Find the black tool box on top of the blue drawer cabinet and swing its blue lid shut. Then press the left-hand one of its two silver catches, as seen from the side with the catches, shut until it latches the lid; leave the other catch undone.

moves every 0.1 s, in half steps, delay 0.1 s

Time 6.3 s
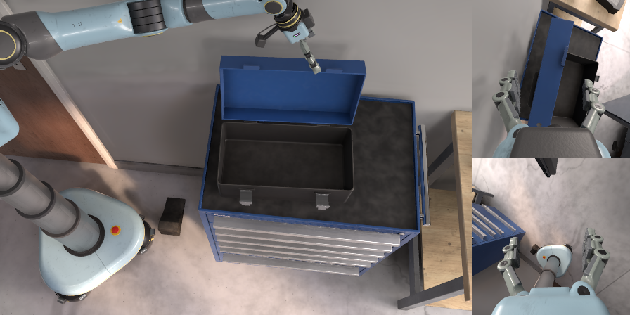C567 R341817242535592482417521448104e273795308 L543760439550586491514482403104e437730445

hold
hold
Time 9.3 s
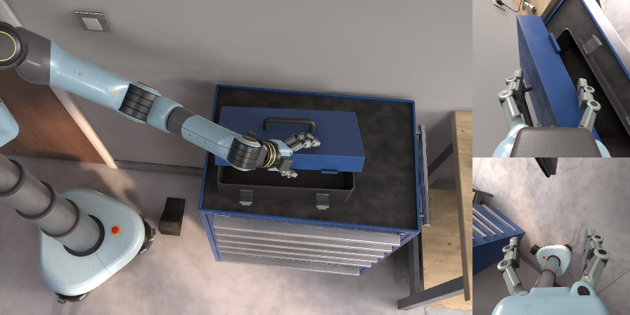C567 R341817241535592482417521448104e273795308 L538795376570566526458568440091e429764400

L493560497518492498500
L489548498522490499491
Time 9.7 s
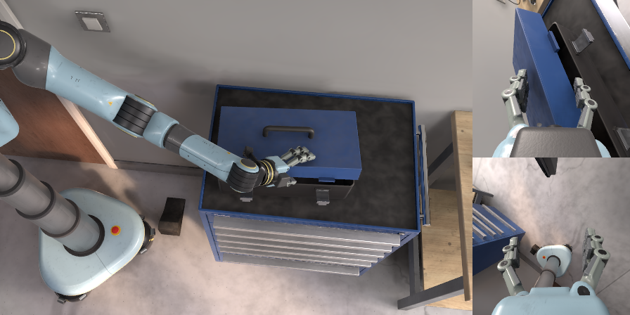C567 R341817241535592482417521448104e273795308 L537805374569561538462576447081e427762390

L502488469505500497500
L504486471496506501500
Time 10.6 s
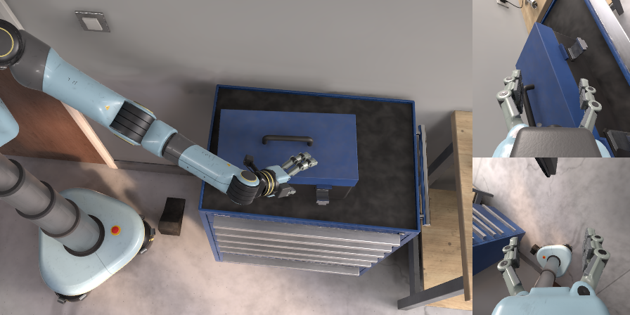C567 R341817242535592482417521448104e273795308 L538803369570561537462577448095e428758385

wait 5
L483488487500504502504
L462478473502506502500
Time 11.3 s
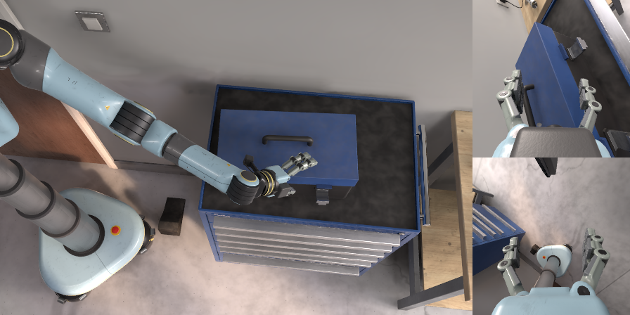C567 R341817242535592482417521448104e273795308 L538803369570561537461577448095e427760386

L440480470512510498500
L430492476522514489500
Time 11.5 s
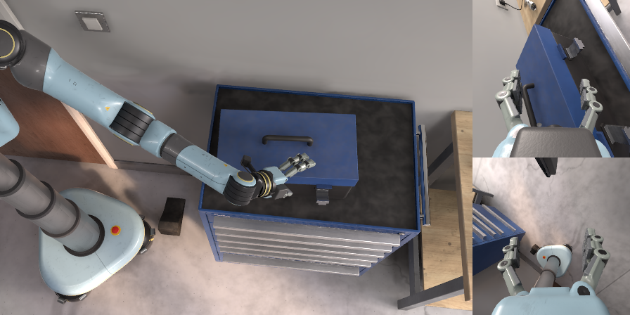C567 R341817242535592482417521448104e273795308 L533800365571561536460577450099e424766387

L422504478528518486500
L420510478527518484493
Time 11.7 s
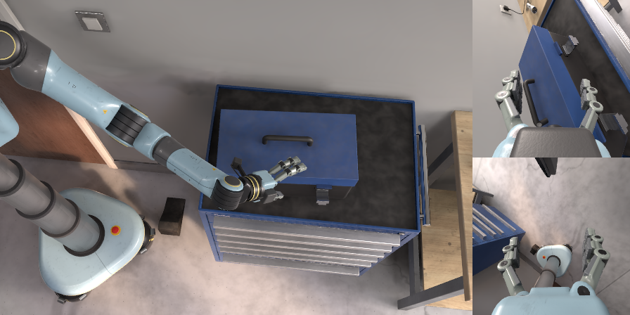C567 R341817242535592482417521448104e273795308 L526800363575554537460582460099e417774390

L415516475525516482500
L412522472523514483475
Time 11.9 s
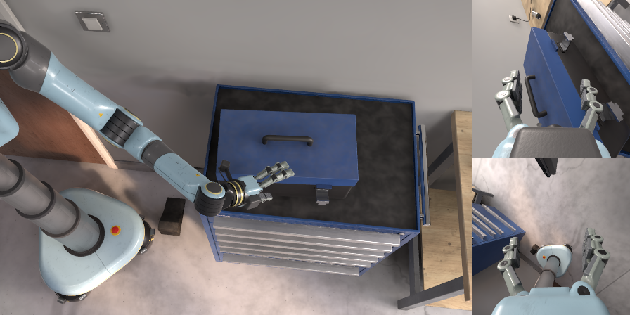C567 R341817242535592482417521448104e273795308 L518801360581547536463588470099e410781392

L424524469519510484500
L438526470516506486480
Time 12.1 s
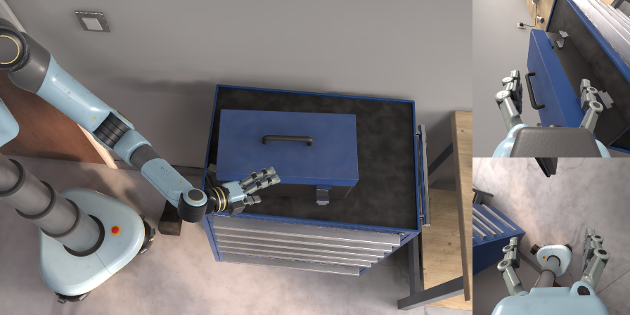C567 R341817242535592482417521448104e273795308 L510803357585539536467592478098e402786392

L449538472513504493500
L454550477510506500515
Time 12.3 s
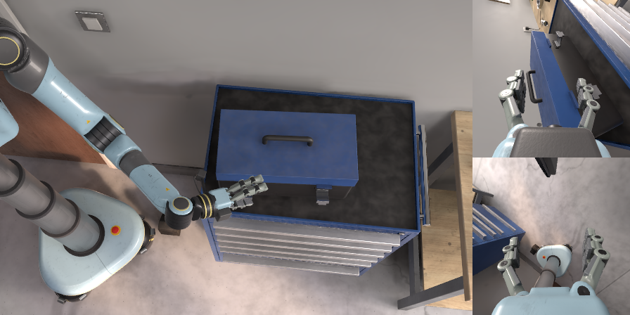C567 R341817242535592482417521448104e273795308 L503807353587533536470594484074e397788390

L466544493505508505500
L478532511498510509527
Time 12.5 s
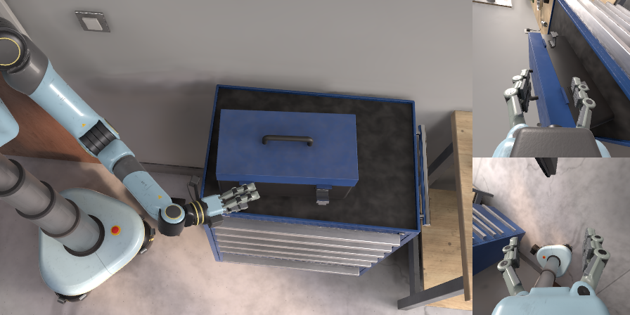C567 R341817241535592482417521448104e273795308 L499812352588534534469594487074e394790390

L485530534493514516500
L485538544492516518500
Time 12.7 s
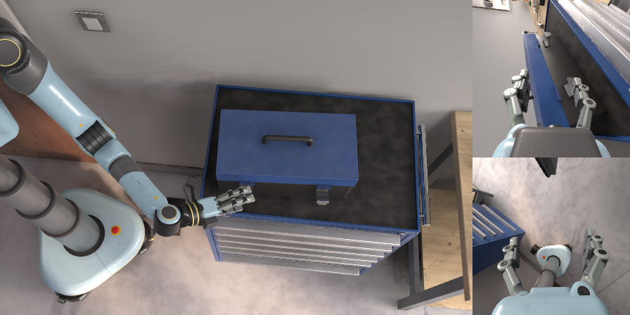C567 R341817241535592482417522448104e273795308 L497815354587538530464592487092e392792396

L489528533495512513500
L495512513
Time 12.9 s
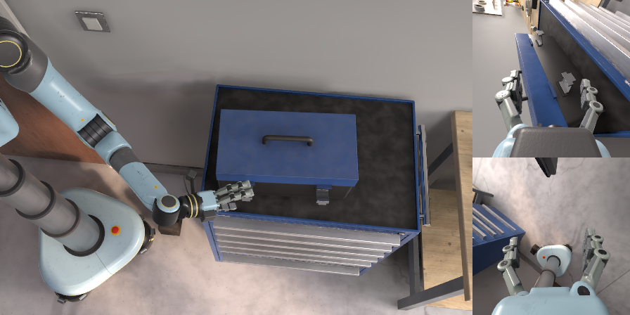C567 R341817242535592482417521448104e273795308 L496819359587544525458590487101e392793403

hold
hold
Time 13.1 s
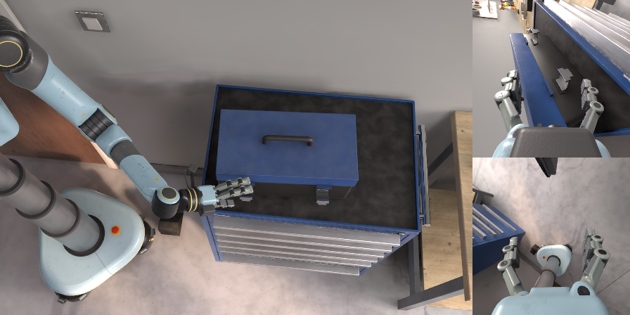C567 R341817242535592481417521448104e273795308 L496819359586544524458590487101e392793403

hold
L515514503502500498492
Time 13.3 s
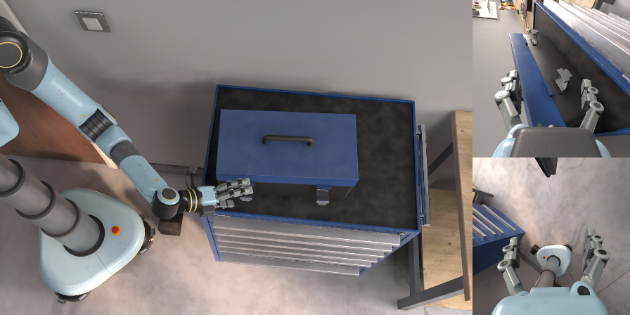C567 R341817241535592482417521448104e273795308 L496819358586544524458590487101e392793403

L531528504504500497486
L542536505503500495500
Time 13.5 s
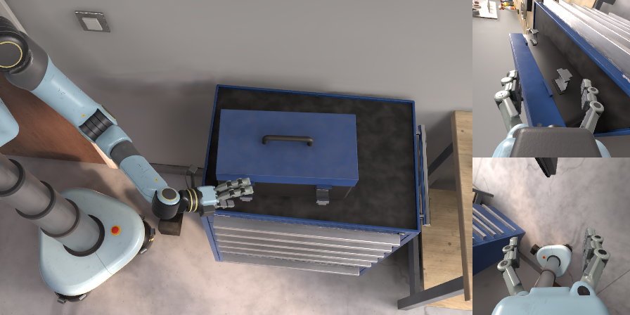C567 R341817242535592482417521448104e273795308 L498821359587543525459590487098e393793402

L542530507501500496500
L532510514497496496508
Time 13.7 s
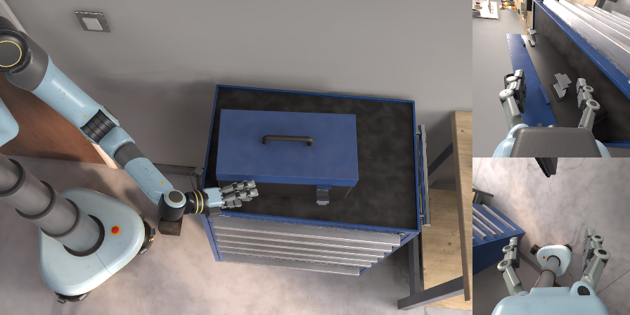C567 R341817242535592482417521448104e273795308 L502824359587542525460591488087e396791400

L521482514491494496515
L510466510487492497500
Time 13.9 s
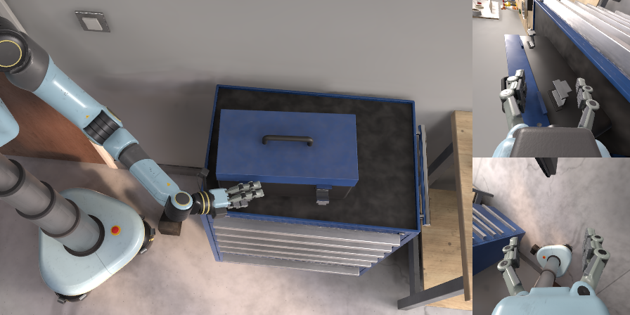C567 R341817242535592482417521448104e273795308 L505825361587541526461591486089e398790400

L504462507484492499504
L502462508480490502500
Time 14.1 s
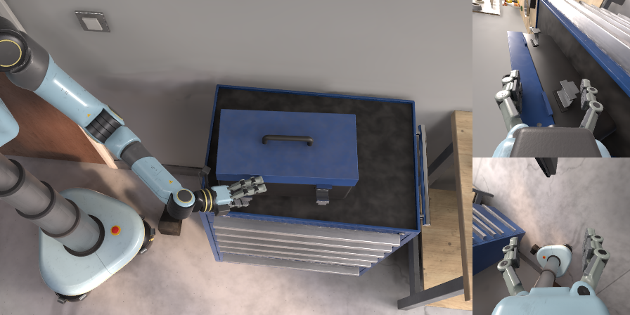C567 R341817241535592482417521448104e273795308 L506821361587542526462590479099e398790401

L498464511477490505488
L493468516476490503500
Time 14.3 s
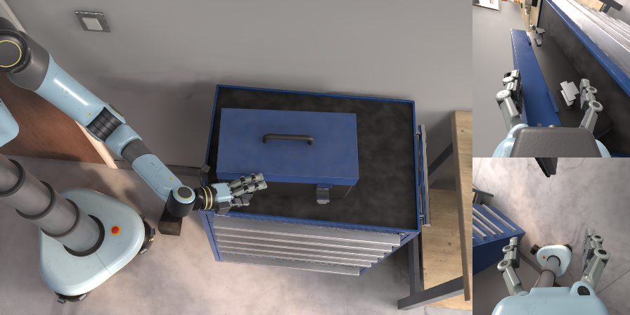C567 R341817241535592482417521448104e273795308 L506817362585546526462588471092e400790403

L490470519479490496484
L488476519486488491500
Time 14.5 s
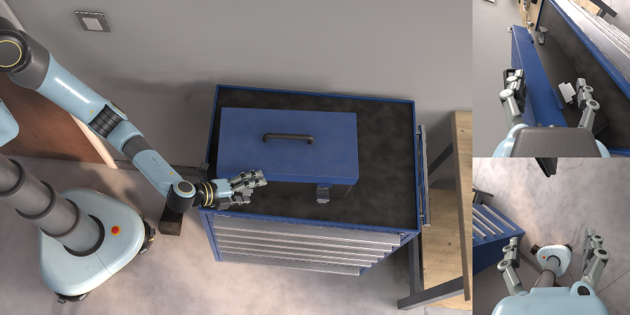C567 R341817242535592482417521448104e273795308 L505815363585547525462586465086e400790406

L485482517489486488465
L486492511494490489500
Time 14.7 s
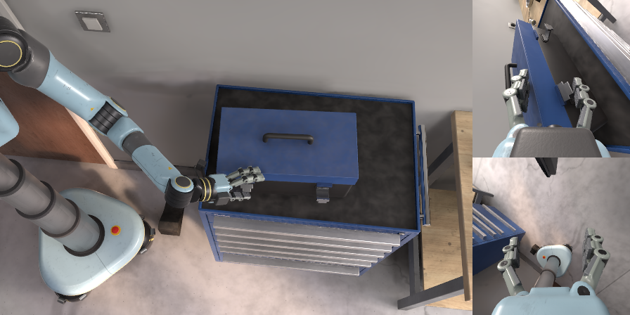C567 R341817242535592482417521448104e273795308 L504812365585546526467585459075e399790407

L491500504498494492500
hold
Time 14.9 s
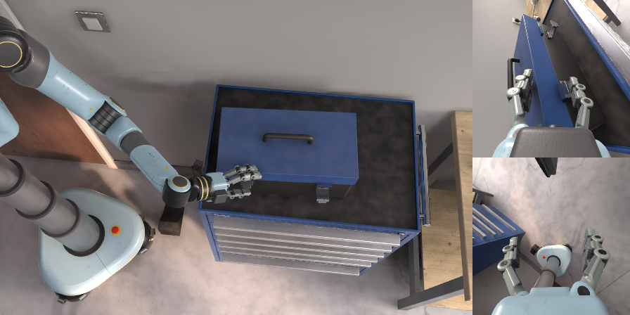C567 R341817242535592482417521448104e273795308 L503812366586543528472585456062e398791407

hold
hold
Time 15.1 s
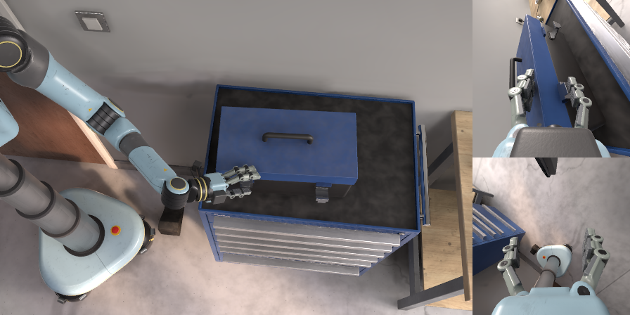C567 R341817241535592482417522448104e273795308 L503811366587541529473586457057e398791407

hold
L496510503499500504509
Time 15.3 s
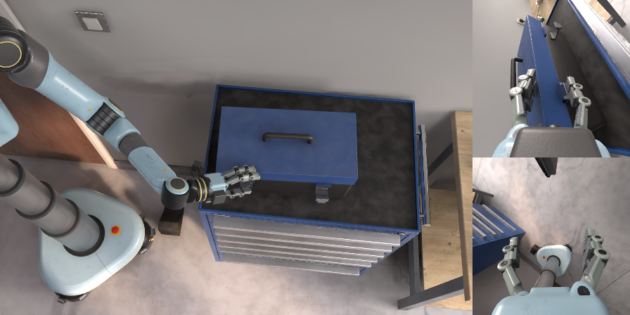C567 R341817242535592482417521448104e273795308 L503811366587541529473586457056e398791407

hold
hold
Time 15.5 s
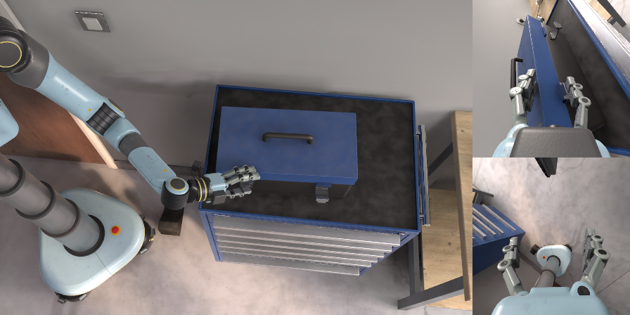C567 R341817241535592482417521448104e273795308 L502812366586542529472586457063e397791407

L500500502
L500500502498500500508
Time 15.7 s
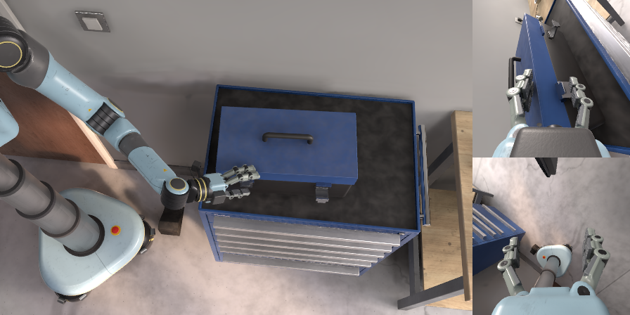C567 R341817242535592482417521448104e273795308 L502812366586542529472586457065e397791407

L500496502
L500490502500500500504
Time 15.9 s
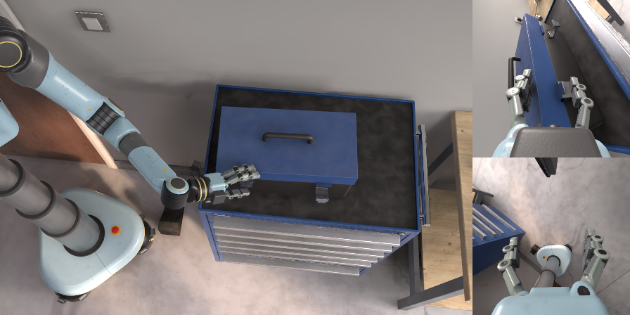C567 R341817242535592482417521448104e273795308 L502812366586542528472586457073e398791407

L497490507
L496494511
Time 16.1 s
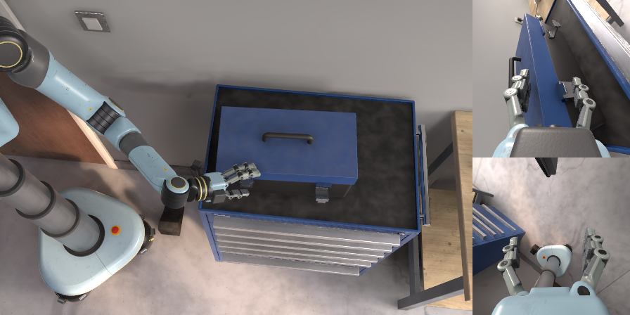C567 R341817242535592482417521448104e273795308 L502811366586542529472586457075e398791408

L496498511
hold
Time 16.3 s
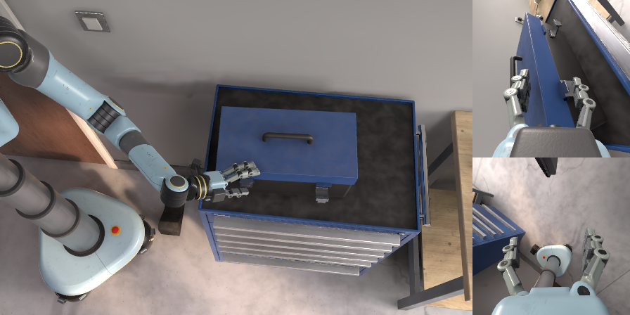C567 R341817242535592482417521448104e273795308 L502811368586542529472586457075e398791409

hold
hold
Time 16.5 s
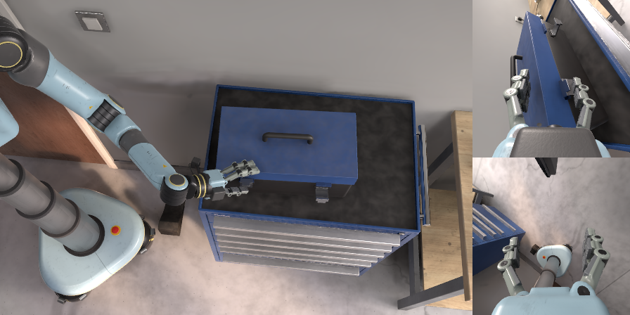C567 R341817242535592482417521448104e273795308 L502811368586542529472586457075e398791409

hold
L500500500
L500502502500500500492
